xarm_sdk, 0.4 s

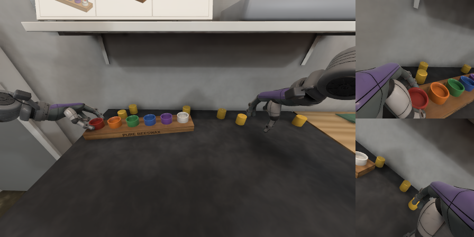R 552 -275 96, 8 0 -100, 99 8 8, 65, tips 15 6 124, 24 87 125, 6 86 125, -10 41 66. L 602 327 49, -4 -72 -70, -100 4 2, 43, tips 16 -17 124, 24 -75 125, 7 -76 125, -10 -43 55. Base. Head 0 35. Camera 223 0 334, 82 0 -57, 0 -100 0
right.set_servo_cartesian([552.1, -275.0, 96.2, 175.2, 0.2, 94.5])
right.set_gripper_position(577)
right.move_thumb(14.7, 6.4, 124.1)
right.move_index(24.0, 86.7, 125.2)
right.move_middle(6.5, 86.5, 125.0)
right.move_ring(-9.9, 40.5, 65.7)
left.set_servo_cartesian([602.2, 327.2, 49.3, 178.4, -45.9, -91.3])
left.set_gripper_position(384)
left.move_thumb(15.7, -16.8, 124.3)
left.move_index(24.0, -74.7, 125.2)
left.move_middle(6.7, -75.7, 124.9)
left.move_ring(-9.9, -43.4, 55.3)
base.move(0.0, 0.0, 0.0)
head.move(0.1, 35.0)

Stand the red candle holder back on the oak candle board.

right.set_servo_cartesian([552.3, -274.9, 96.1, 175.2, 0.2, 94.5])
right.set_gripper_position(576)
right.move_thumb(14.5, 6.6, 124.1)
right.move_index(23.9, 86.0, 125.3)
right.move_middle(6.0, 86.5, 125.0)
right.move_ring(-9.9, 40.5, 65.8)
left.set_servo_cartesian([602.0, 327.3, 47.7, 178.0, -45.8, -91.1])
left.set_gripper_position(452)
left.move_thumb(15.4, -11.9, 124.4)
left.move_index(24.2, -80.4, 125.2)
left.move_middle(7.1, -81.5, 124.8)
left.move_ring(-9.9, -42.9, 56.3)
base.move(0.0, -0.2, 0.0)
